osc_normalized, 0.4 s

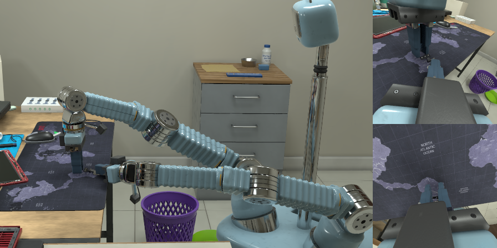R 554 -495 20, -4 4 -100, -74 -67 0, 18. L 514 -438 20, -4 -97 -22, -100 5 -1, 0. Camera 1609 810 701, -73 -61 -30, -64 76 3

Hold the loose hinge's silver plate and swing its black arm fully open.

[-0.041, 0.030, 0.016, 0.002, 0.003, -0.018, 0.62, -0.001, -0.001, 0.000, 0.000, 0.000, 0.000, 1.00]
